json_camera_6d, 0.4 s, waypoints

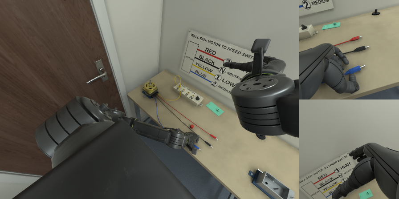R 264 -101 315, -1 -50 86, 99 -10 -5, 81, tips 13 -10 103, 18 89 104, 3 90 105, -11 90 102, -24 88 86. L 247 252 623, 39 78 49, -63 61 -47, 16, tips 14 -19 90, 14 -59 92, 6 -36 63, -8 -34 55, -18 -33 50. Camera 657, 0 -61 -79
{"right": {"position": [0.264, -0.101, 0.315], "rotation": [-0.115, -0.858, -0.501, 0.993, -0.103, -0.051], "gripper": 0.081, "thumb": [0.013, -0.010, 0.103], "index": [0.018, 0.089, 0.104], "middle": [0.003, 0.090, 0.105], "ring": [-0.011, 0.090, 0.102], "little": [-0.024, 0.088, 0.086]}, "left": {"position": [0.247, 0.252, 0.623], "rotation": [0.671, 0.128, -0.730, -0.633, 0.612, -0.475], "gripper": 0.016, "thumb": [0.014, -0.019, 0.090], "index": [0.014, -0.059, 0.092], "middle": [0.006, -0.036, 0.063], "ring": [-0.008, -0.034, 0.055], "little": [-0.018, -0.033, 0.050]}}

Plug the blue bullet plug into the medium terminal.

{"right": {"position": [0.264, -0.101, 0.315], "rotation": [-0.115, -0.858, -0.500, 0.993, -0.104, -0.051], "gripper": 0.081, "thumb": [0.013, -0.010, 0.103], "index": [0.018, 0.089, 0.104], "middle": [0.003, 0.090, 0.105], "ring": [-0.011, 0.090, 0.102], "little": [-0.024, 0.088, 0.086]}, "left": {"position": [0.250, 0.255, 0.629], "rotation": [0.676, 0.123, -0.727, -0.626, 0.615, -0.479], "gripper": 0.010, "thumb": [0.014, -0.024, 0.090], "index": [0.014, -0.054, 0.092], "middle": [0.006, -0.036, 0.063], "ring": [-0.008, -0.034, 0.055], "little": [-0.017, -0.033, 0.049]}}
